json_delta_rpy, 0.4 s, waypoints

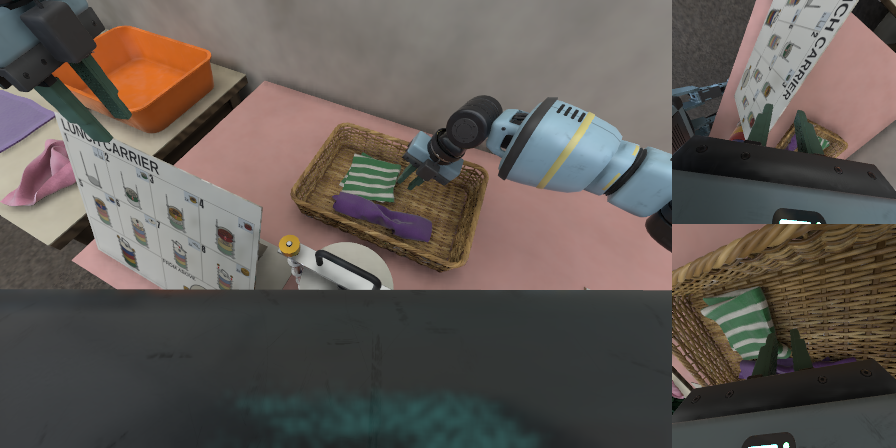R 559 -172 852, 15 31 -94, -41 -85 -34, 19. L 417 275 1141, 0 0 -100, 99 -16 0, 31. Base. Head 0 60. Camera 151 0 1354, 50 0 -87, 0 -100 0

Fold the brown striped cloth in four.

{"right": {"position": {"x": -10.1, "y": -15.6, "z": 55.3}, "rotation": {"roll": -5.1, "pitch": 2.2, "yaw": -0.5}, "grip": 0.25}, "left": {"position": {"x": -0.1, "y": 0.1, "z": 0.0}}, "base": {"forward": 0.0, "left": -0.1, "turn_left": 0.0}}
